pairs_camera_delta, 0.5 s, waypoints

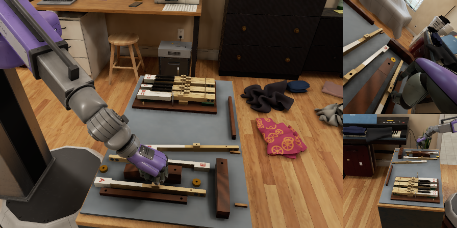R -47 183 723, 0 79 61, 99 7 -10, 14, tips 15 25 121, 15 70 123, 7 36 87, -8 32 78, -18 32 70. Base. Camera 663, 0 -79 -61

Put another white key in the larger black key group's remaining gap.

position x=-2 y=+15 z=+18 rotation rx=-0.3 ry=-0.4 rz=-0.3 grip=-1 thumb thumb_x=+0 thumb_y=+0 thumb_z=+0 index index_x=+0 index_y=+0 index_z=+0 middle middle_x=+0 middle_y=+0 middle_z=+0 ring ring_x=+0 ring_y=+0 ring_z=+0 little little_x=+0 little_y=+0 little_z=+0 | base forward=+0 left=+0 turn_left=+0.0
